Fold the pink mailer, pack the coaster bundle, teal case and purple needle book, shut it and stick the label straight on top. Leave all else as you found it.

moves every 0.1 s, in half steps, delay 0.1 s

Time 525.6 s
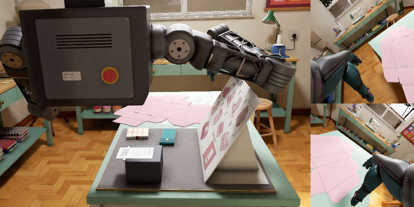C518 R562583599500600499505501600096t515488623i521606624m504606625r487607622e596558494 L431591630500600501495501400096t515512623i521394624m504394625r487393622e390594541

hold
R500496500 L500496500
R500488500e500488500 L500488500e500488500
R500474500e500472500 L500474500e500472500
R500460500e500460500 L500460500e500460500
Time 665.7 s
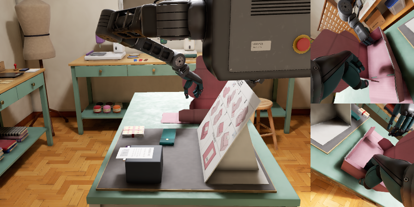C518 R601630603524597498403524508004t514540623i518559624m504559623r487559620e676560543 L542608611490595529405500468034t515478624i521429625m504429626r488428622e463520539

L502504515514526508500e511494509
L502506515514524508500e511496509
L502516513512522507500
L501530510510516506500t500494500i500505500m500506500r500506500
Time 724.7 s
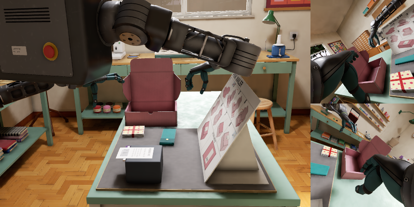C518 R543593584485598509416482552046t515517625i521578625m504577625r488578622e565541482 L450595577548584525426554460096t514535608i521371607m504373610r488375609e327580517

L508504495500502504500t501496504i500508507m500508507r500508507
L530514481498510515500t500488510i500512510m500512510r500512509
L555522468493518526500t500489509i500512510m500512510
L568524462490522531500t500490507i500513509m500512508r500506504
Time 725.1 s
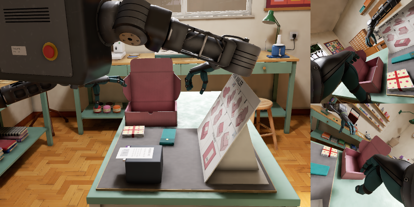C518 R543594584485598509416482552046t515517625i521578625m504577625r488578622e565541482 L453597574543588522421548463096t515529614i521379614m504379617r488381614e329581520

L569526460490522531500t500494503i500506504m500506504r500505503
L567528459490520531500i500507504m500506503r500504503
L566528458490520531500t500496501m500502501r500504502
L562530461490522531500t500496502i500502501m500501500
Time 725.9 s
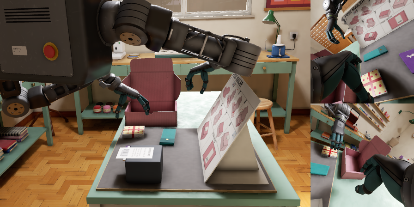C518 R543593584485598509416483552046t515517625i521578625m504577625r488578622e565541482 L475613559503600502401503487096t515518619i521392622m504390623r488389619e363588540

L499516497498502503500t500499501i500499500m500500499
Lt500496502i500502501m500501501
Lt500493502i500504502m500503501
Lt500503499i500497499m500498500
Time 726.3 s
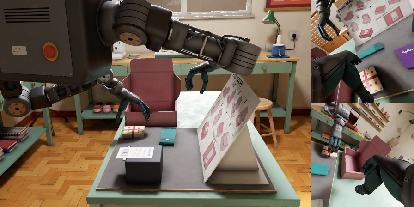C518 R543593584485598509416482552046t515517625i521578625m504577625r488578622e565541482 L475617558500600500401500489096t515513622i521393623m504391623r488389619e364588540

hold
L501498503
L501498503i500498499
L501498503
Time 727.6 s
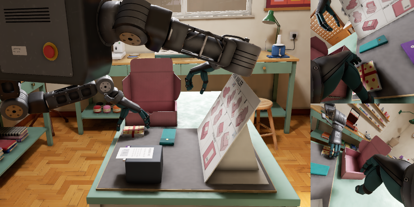C518 R543593584485598509416482552046t515517625i521578625m504577625r488578622e565541482 L475628560500600500403500476096t515516620i521390622m504389623r488389619e364590535

hold
hold
Lt500497502i500506503m500506502r499504503
Lt500490504i500512503m500512502r499510503
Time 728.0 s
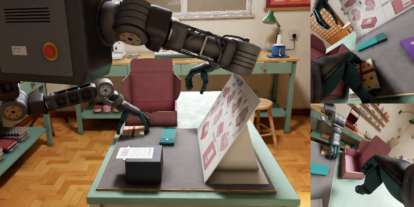C518 R543593584485598509416482552046t515517625i521578625m504577625r488578622e565541482 L474630560500600500403500476096t515516620i521390622m504389623r488389619e363590535

Lt500489504i500513503m500512502r500511502
Lt500490502i500509501m500510501r500499500
Lt500499500i500506500m500512501
Lt500506498i500501500m500501500r500499500
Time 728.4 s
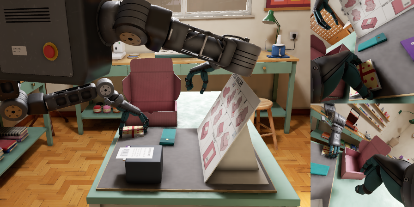C518 R543593584485598509416482552046t515517625i521578625m504577625r488578622e565541482 L475630560500600500403500476092t515507624i521403625m504399625r487395621e363590535

Lt500501500i500504501m500502501r500502501
Lt500492502i500504501r500501500
Lt500488503i500508501m500504500r500503501
Lt500485504i500512500m500509500r500502501
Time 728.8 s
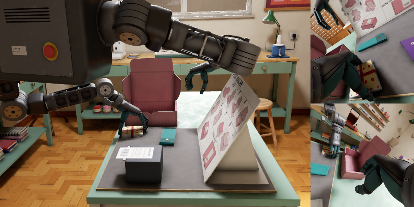C518 R543593584485598509416482552046t515517625i521578625m504577625r488578622e565541482 L475630560501600500403501476091t515509623i521405626m504401625r487394621e363590535

Li500513500m500510500
Lr500501500
Li500510500m500507500r500500499
Lm500506500
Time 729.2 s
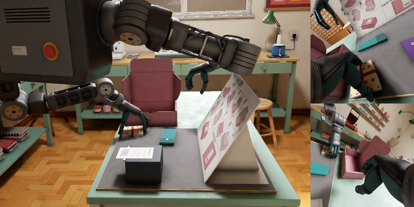C518 R543593584485598509416482552046t515517625i521578625m504577625r488578622e565541482 L475630560500600500403500476091t515511623i521407625m504403625r487397622e363590535

Lr500501500
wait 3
L498472499
L500440500
L504412505
L510404511t500491501i500505501m500504500r500501500
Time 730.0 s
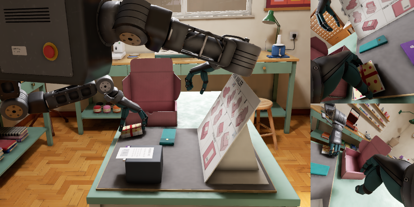C518 R543594584485598509416482552046t515517625i521578625m504577625r488578622e565541482 L474624560500600500403500476076t515501626i521413625m504408625r487398622e364590536

L521416527500504500500m500504500e539492531
L525446536500506500500t500503497i500494500m500501500r500509500
L516478524t500511498i500495500r500511500
L505494508t500513497i500494499m500498500r500505500
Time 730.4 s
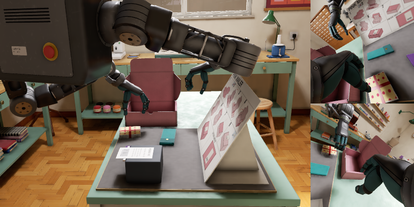C518 R543593584485598509416482552046t515517625i521578625m504577625r488578622e565541482 L478608565500600500402500478064t515493627i521417626m504412625r488400622e370588542

Lt500501499r500504500
Lt500498499i500498500
Lt500496500
Lt500496500
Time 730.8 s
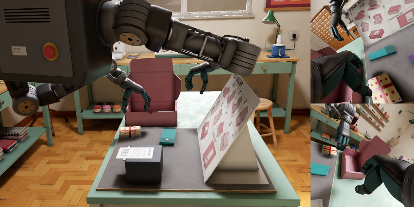C518 R543593584485598509416482552046t515517625i521578625m504577625r488578622e565541482 L478607566500600500402500479074t515500625i521411625m504410625r488409622e371588543

L496506495t499500500i500497500m500497500r500498500
L490512489500502500500t500509499i500489499m500489500r500489499
L485516486t500517497i500482497m500481498r500482498
L485518486500504500500t500517496i500483496m500483497r500482497
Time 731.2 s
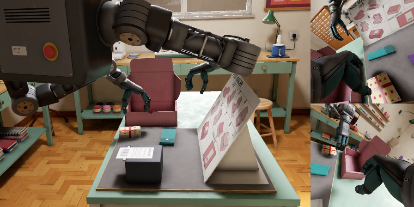C518 R543593584485598509416482552046t515517625i521578625m504577625r488578622e565541482 L477609565500600500402500479078t515500624i521406626m504407625r488406622e370588542

L488518485m500489498
L486518484500504500500r500496499
L486518484
L485518486500502500500
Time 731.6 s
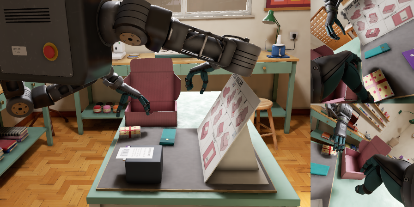C518 R543593584485598509416482552046t515517625i521578625m504577625r488578622e565541482 L475612562500600500402500481096t515516621i521390622m504389623r487389619e366589540

L486518484500502500500
L485518486500504500500
L490514489
hold
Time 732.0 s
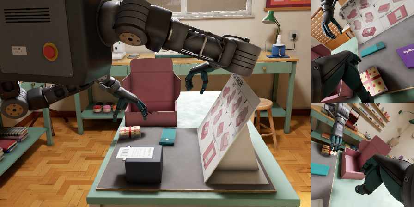C518 R543593584485598509416482552046t515517625i521578625m504577625r488578622e565541482 L472616559500600500401500483096t515517620i521390622m504389623r487389619e362589538

hold
hold
L499522502500502500500
L498544499500504500500
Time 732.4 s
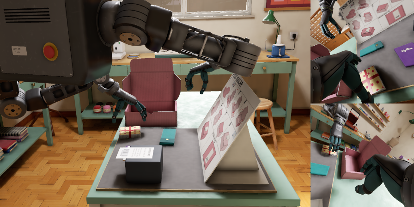C518 R543593584485598509416482552046t515517625i521578625m504577625r488578622e565541482 L471617558500600500401500484096t515517620i521390622m504389623r487389619e361589537

L497552498
L498544499500502500500
L500540500
L501534498
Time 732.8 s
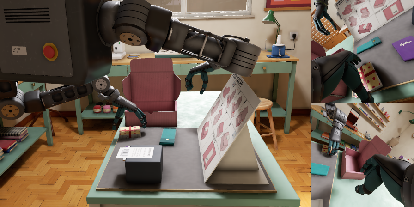C518 R543593584485598509416482552046t515517625i521578625m504577625r488578622e565541482 L471626558500600500401500486096t515517620i521390622m504389623r487389619e360589536

L501522498
hold
L499500502
Lt500496502i500506503m500506502r500507502
